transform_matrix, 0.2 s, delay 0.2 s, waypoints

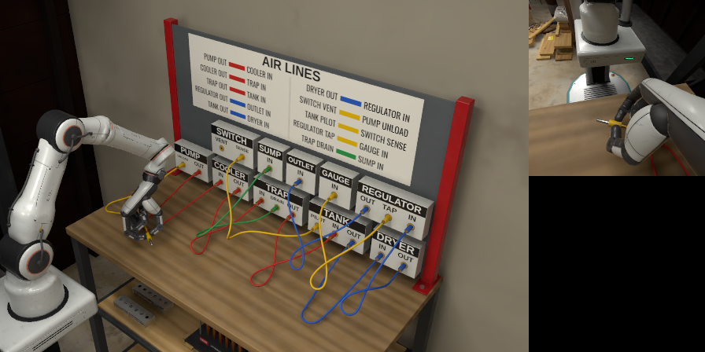R 460 -37 50, -4 -44 -90, -80 55 -23, 0, tips 25 51 154, 26 80 156, 9 64 89, -14 60 79, -31 59 72. Base. Camera -508 -1279 1251, 67 52 -53, 62 -79 0
matrix: -0.593 -0.804 -0.045 0.460 -0.712 0.549 -0.438 -0.037 0.377 -0.228 -0.898 0.050; gripper: 0.000; thumb: 0.025 0.051 0.154; index: 0.026 0.080 0.156; middle: 0.009 0.064 0.089; ring: -0.014 0.060 0.079; little: -0.031 0.059 0.072
base: 0.000 0.000 0.000

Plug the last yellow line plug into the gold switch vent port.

matrix: -0.880 -0.473 0.033 0.486 -0.453 0.819 -0.353 -0.036 0.140 -0.326 -0.935 0.073; gripper: 0.001; thumb: 0.026 0.064 0.148; index: 0.029 0.068 0.149; middle: 0.009 0.063 0.089; ring: -0.015 0.061 0.079; little: -0.030 0.059 0.072
